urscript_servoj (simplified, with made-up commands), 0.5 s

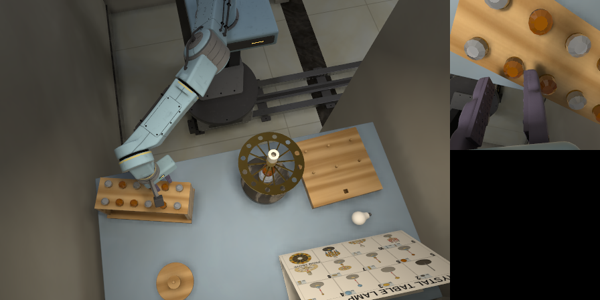R joints 9 69 -54 54 38 88 73, 697 -307 937, 20 10 -98, 44 -90 0, 31. Torso joints 546. Base. Camera 996 -148 1947, -35 6 -94, 21 98 -2
servoj([0.1608, 1.2081, -0.9389, 0.9506, 0.6682, 1.5297, 1.2798])
rq_move(145)
set_torso([0.546])
set_base([0.000, 0.000, 0.0000])

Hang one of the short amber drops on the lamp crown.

servoj([0.1618, 1.2296, -0.9282, 0.9590, 0.6931, 1.4951, 1.2834])
set_base([0.000, 0.000, 0.0002])
